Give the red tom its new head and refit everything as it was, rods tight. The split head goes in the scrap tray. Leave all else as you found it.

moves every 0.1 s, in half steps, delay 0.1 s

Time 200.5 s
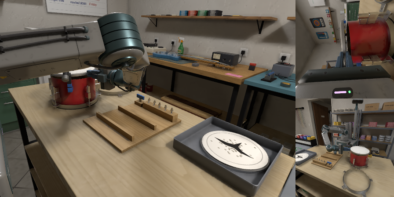C522 R433555454410504543504600498007e484511352

R498504501496500491500
R504510498
R505508497
R504504498
hold
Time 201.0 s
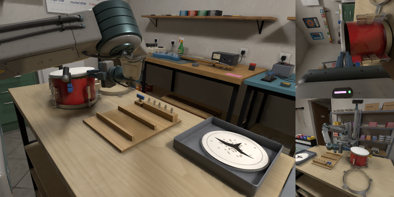C522 R434556454410511543510599495007e482505353

hold
R502504499502500504500
R502510499503500505500
R502512499503500505500
R501510497503500505500
hold
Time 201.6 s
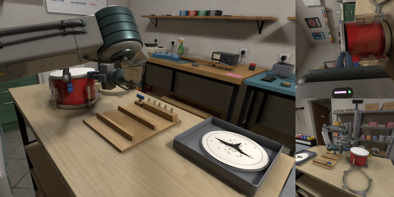C522 R434557454410508543507600497007e483508353

R500502500
R502500499
hold
R502502499
R502506499501500502500
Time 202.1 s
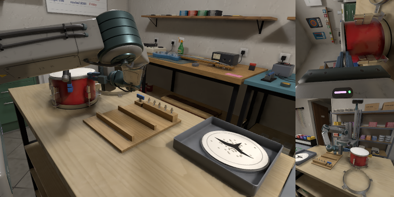C522 R434558454410507543506600497007e483509353

R502510499502500504500
R502512499503500505500
R500514500503500505500
R500514500503500505500
R500512500502500504500
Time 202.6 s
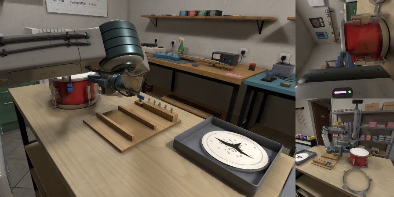C522 R434561454410502543501600499007e484514353

R500506500501500502500
R500502500
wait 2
R500500500500500500514
R500500500500500500509
hold
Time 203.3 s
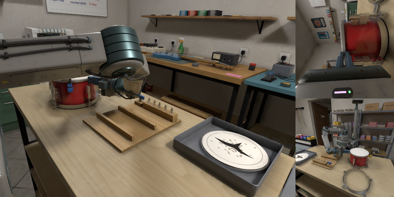C522 R434562454410500543499600500019e484517354

hold
R509500496503498496500e502502495
R530500488505496496500e503504492
R544504490515484484500e495506518
R547508502531466468500e481512553
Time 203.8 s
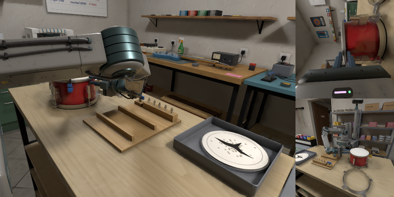C522 R437562453409501542501600501016e485517353

R538512515542454458500e466516587
R528514522544450457500e454518599
R519512526543450455500e446514601
R516514530543452455500
R517514532543452455500
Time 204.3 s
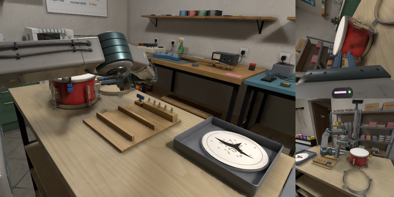C522 R447565457404525509527587542016e475521373

R520514533544452457500
R521514534544452457500
R522514534543452455500
R523512535543450455500
R524512537543450455500
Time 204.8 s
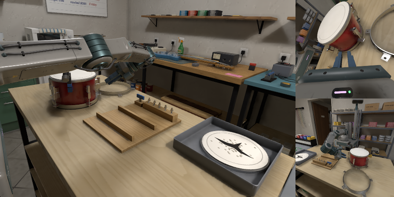C522 R453569465423562489527549583016e457524395

R524514542543452455500
R529510542543452455500
R529510544545452455500
R527510547545452455500
R529518548545452455500e520434468
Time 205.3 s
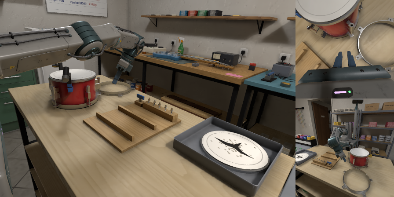C522 R460573476459591494496505600016e450513399

R527532549546452456500
R521540541538460464500
R511542524523476478500
R502534510509490491500
R500518504
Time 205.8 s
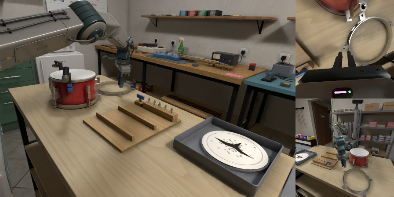C522 R466581487490598517457480588016e454503393

hold
hold
hold
R500500500500500500526
hold
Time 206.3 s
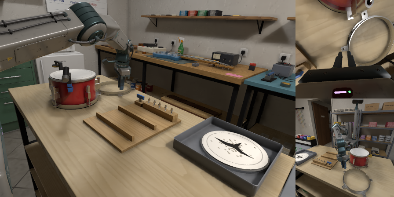C522 R466583487491598518456480587016e454504393

hold
hold
R498506501
R497516504
R495524504
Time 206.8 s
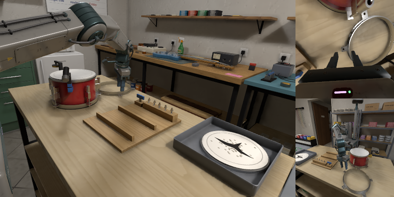C522 R465584487491598518456479587042e454504393

R496526506
R498524505
R498524505
R497524504
R497522504
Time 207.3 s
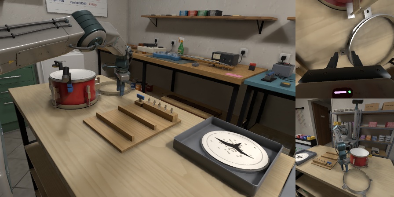C522 R465591489491598518456480587042e453508395

R499516503
hold
hold
hold
R500498500500500500460
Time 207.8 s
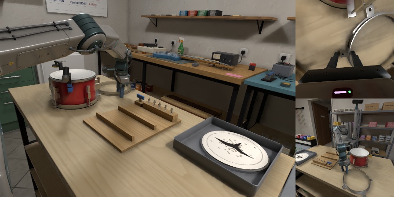C522 R464594489491598518456480587042e453511396

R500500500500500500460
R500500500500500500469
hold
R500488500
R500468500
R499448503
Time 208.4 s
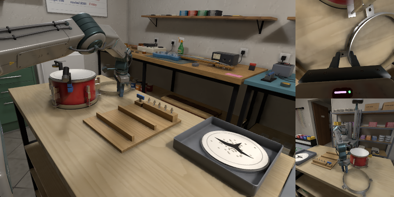C522 R464593489491598517456481588031e452510396

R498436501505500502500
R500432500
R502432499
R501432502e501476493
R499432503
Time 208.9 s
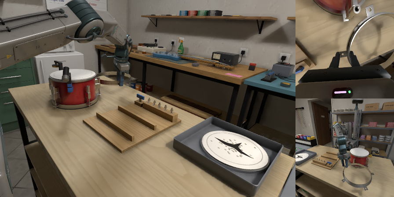C522 R464576489491598518456480587031e452502394

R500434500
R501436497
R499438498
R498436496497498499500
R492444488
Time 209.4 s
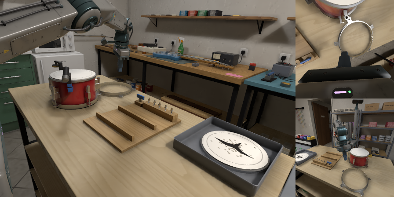C522 R464558489491598519456479587000e450495393

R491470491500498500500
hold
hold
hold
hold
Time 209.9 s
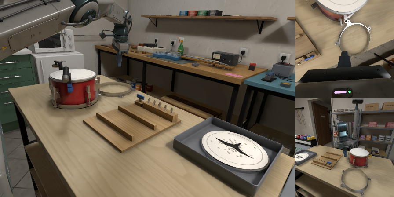C522 R463553488491598519455479587000e449491391

R503520496500500500540
R506546493500500500540
R510570489500502500530
R512584488
R511592486
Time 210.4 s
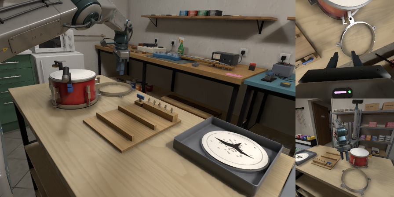C522 R465564486491598519455479587042e451492391

R510590489
R510572489500502500500
R507550492
R502526495
Re507508497
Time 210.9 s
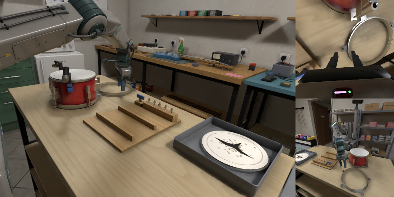C522 R467583484491598519456479587042e455499390

hold
hold
R502512504
R501524506
R499530507
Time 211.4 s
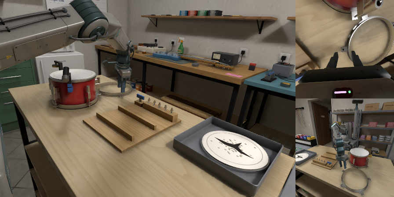C522 R467585484491598519456479587042e456501390

R499528507
R498526505
R498524505
R497522504
R499520503
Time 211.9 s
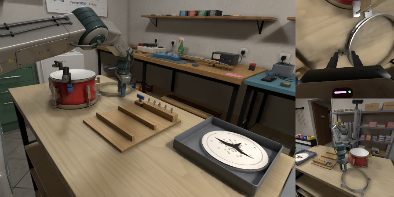C522 R466592486491598519456479587042e455506393

R498512501
hold
hold
R500502500500500500460
R500502500500500500460
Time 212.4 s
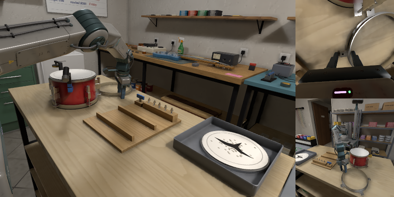C522 R466594486491598519456479587042e455508394

R500502500500500500460
hold
R500498500
R500480500
R504462503
R516448510
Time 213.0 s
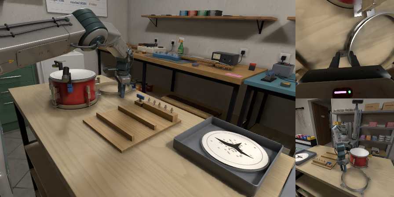C522 R466592486491598517456481588031e455507394

R532444516
R534428515
R525412510
R511398506
R500394500
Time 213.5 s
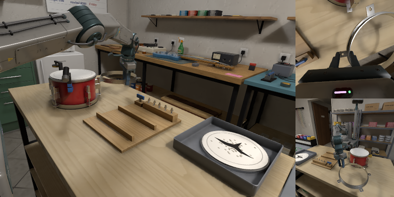C522 R473573489491598517456480588031e452505395

R484402485503496501500e505442473
R469414468503492501500e515424453
R453438447504486503500
R437460432502482504500
R429474425501480502500
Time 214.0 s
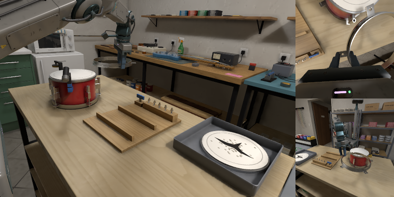C522 R465552481490598518449480583031e453488387

R427476426501480502500
R427476424502480504500
R428476423502482504500e496438431
R428476423501482502500e493446435
R430480427501482502500
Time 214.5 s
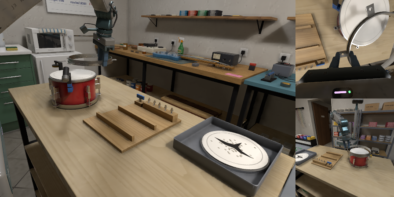C522 R446546460487598515434480573031e452467368

R439502436502482504500
R452522450500486504500
R474536473
R487538491501498502500
R496524497
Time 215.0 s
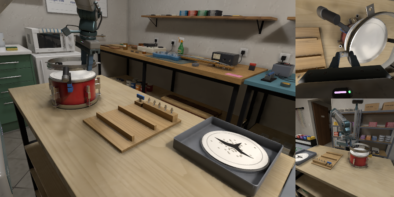C522 R434550447485598513426480565031e450459358

hold
R500498500
hold
R498498501504500503500
hold
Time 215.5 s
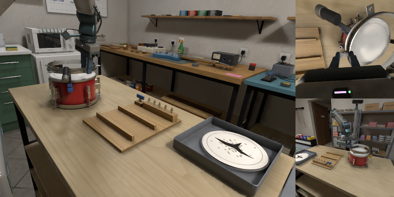C522 R433552447485598513426480564031e450459359

R500504500
R500518500
R500526500
R500524500
R502520499
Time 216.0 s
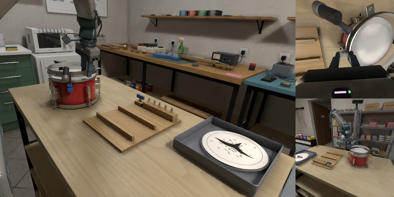C522 R433557447485598514426479564031e451460360

R502516499
R498514501
R496512502
R498510501e507508506
Re506506504
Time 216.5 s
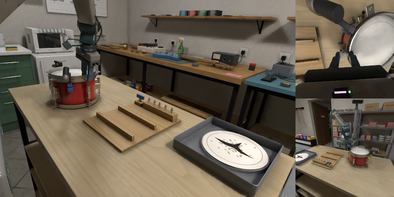C522 R433561447485598514426480564031e452462361

hold
hold
R500500500499500498514
R500500500499500498511
hold
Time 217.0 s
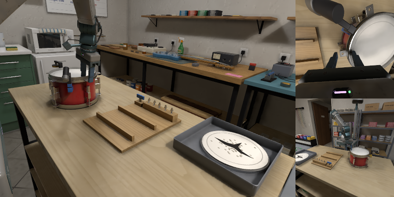C522 R433562447486598513426480564045e452462362

R500500500
R501488497
R506466495
R532460494498510501500e504490476
R570474494496524500500e511500481
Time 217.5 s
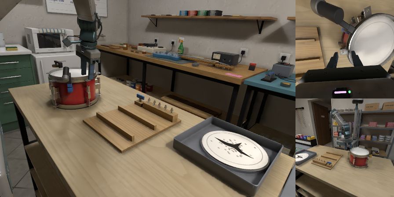C522 R435557446486598514427480565042e451461360

R603500498492538497500e515510495
R619526499489546496500
R626542500489550496500
R629548501491550495500
R627548502490550494500
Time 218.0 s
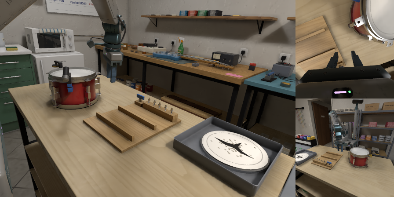C522 R464561446492599510457488589042e456465361

R626546500489550494500e529558533
R622544500489550496500e531564532
R616542498491546495500e527566534
R596536501493538494500
R567526502496528495500
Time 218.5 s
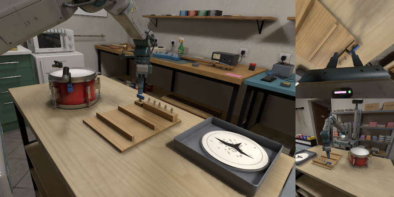C522 R497573446498600502500498600042e463481369

R540514501496516497500
R515504499499506498500
R503502501
hold
hold
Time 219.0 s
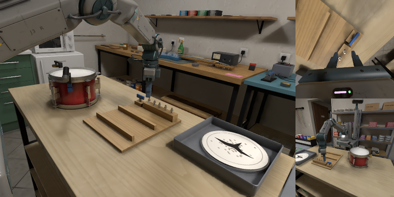C522 R504576447500600500510500599042e465488373

hold
hold
R499498503
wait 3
R500500500500500500474
hold
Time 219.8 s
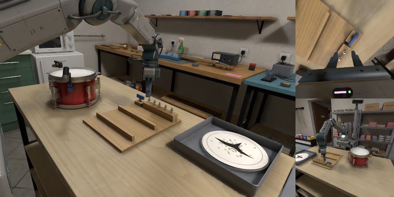C522 R504576447500600500510500599042e465488373

hold
hold
R502502499
R505510497
R507520497500502500500
R505524497
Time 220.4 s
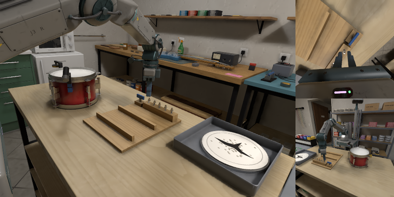C522 R504577447500600500510500599016e465489373

R502520499
R499512498
hold
hold
hold
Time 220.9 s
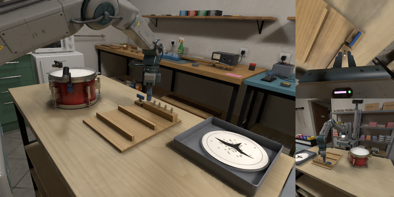C522 R505581447500600500511500599016e466491374

R500500500500500500484
hold
hold
hold
R502488499
R502466499
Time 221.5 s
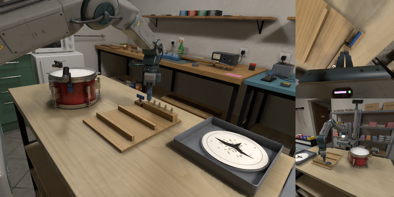C522 R505581447500600500511500599005e466491374

R500444500
R500428500
R500422500
R498422501e491476491
R494422501
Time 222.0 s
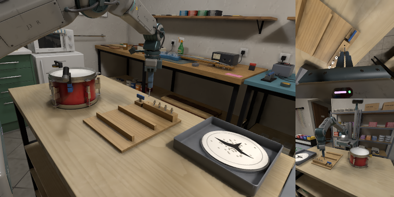C522 R505564447500600500511500599005e463484372

R487420501
R456430510
R415452516
R386470521
R374482524500498500500
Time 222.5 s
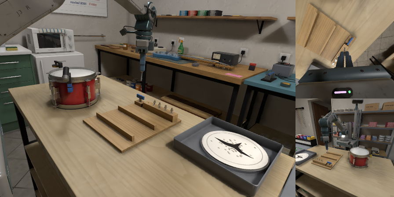C522 R492547449500600500511500599005e457474370

R371486526e454458502
R370488524e456464505
R370488524e453468509
R370488524
R368488525
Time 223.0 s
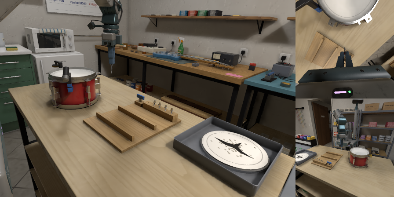C522 R457544455501600500510500600005e444462371

R370488524
R370488524
R370488524501498502500
R370486524e456498525
R372486523
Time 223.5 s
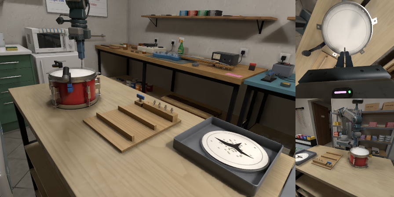C522 R421540461500600500509500600005e429457376

R372488525
R371490526
R380500521500498500500
R396518518
R429536514
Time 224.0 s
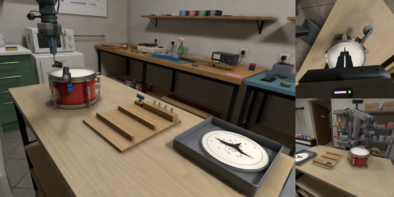C522 R388539467500600500508500600005e415459385

R466544507e493520523
R492536502
R500516500
hold
hold
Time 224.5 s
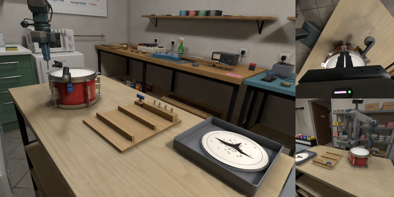C522 R380547469500600500508500600005e412463390

hold
hold
R503498496499500494500
R506498493499500489500
R504500494498500492500
hold
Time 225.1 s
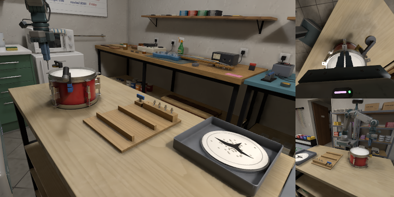C522 R381546468505600500508500600005e410463390

hold
hold
hold
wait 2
R499500498
hold
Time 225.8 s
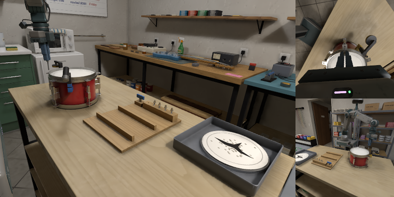C522 R381547468505600499508500600005e410463390

hold
R500500500
hold
R500506500
R500516500
R500520500
R500520500
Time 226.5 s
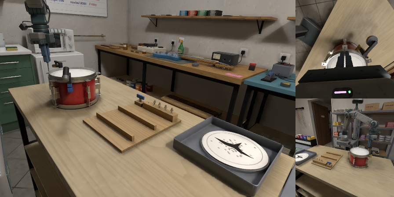C522 R381549468505600499508500600005e410463390

R500512500
R500504500
R500500500
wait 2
R500516500
R500532500
